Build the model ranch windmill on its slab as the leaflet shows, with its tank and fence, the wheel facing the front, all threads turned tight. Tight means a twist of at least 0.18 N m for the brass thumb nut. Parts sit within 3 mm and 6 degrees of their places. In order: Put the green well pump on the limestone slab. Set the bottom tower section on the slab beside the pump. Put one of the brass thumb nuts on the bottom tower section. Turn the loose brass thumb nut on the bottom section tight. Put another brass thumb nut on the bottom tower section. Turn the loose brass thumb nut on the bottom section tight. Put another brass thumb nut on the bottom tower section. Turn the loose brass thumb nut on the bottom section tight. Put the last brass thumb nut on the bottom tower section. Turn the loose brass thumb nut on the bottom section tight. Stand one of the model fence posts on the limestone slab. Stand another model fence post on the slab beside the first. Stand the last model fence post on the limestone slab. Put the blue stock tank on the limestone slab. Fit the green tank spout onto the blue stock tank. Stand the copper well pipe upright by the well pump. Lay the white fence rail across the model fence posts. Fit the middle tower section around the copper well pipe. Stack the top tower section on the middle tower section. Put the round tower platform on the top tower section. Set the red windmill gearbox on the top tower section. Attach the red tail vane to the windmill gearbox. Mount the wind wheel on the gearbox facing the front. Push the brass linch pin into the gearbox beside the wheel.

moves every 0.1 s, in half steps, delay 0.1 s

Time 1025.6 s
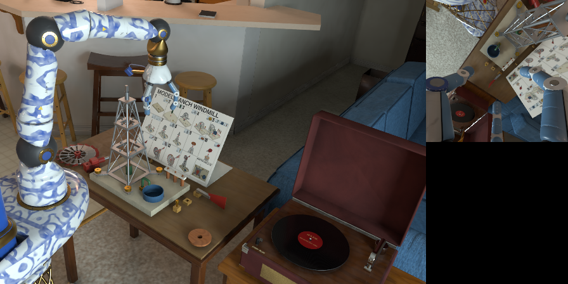C531 R469655556500600501544499590091t500447646i546527646m454526647e399587517

R558566434
R556568435
R553570437
R551574438
R551576438
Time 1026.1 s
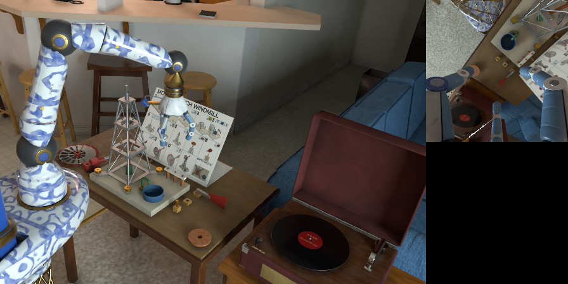C531 R484674538500600501544499590091t500447646i546527646m454526647e410590520

R550578441
R548580444
R546584446
R544586449
R540590454499502498500
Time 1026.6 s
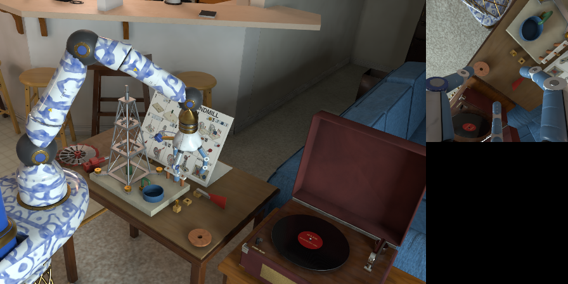C531 R497695522500600501544500590091t500447646i546527646m454526647e427598522

R539592460
R537596461
R534596465
R533598470e563558499
R530592477
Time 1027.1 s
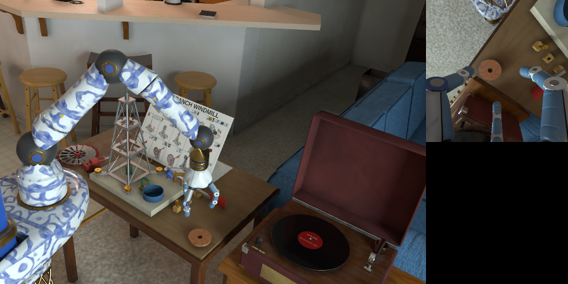C531 R507721510500600500545500589091t500447646i546527646m454526647e445612521

R524582483
R515566491
R508550497
R503532501
hold
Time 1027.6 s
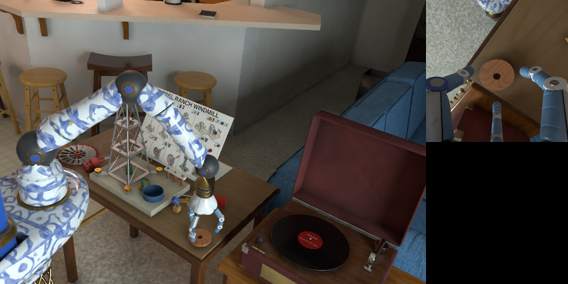C531 R511739506500600500545500589091t500447646i546527646m454526647e453622520

hold
hold
hold
hold
R500514500
R499528498500502500500
